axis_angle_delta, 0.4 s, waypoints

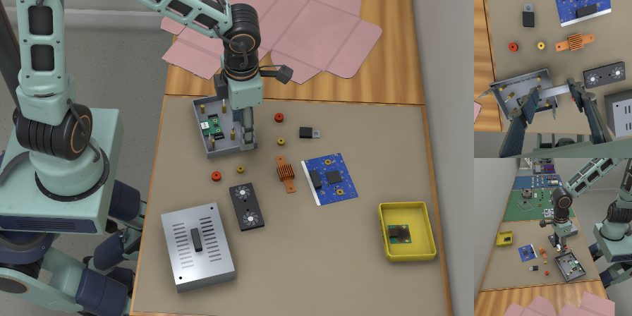R 372 104 92, 1 0 -100, 30 -95 1, 60. Base. Camera 417 -712 1176, -4 56 -82, 100 6 -1

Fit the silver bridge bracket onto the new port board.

position: -5.3 5.9 -1.0; rotation: 0.26 0.71 0.66 0.8; gripper: 5.1
base: 0.0 0.0 0.0
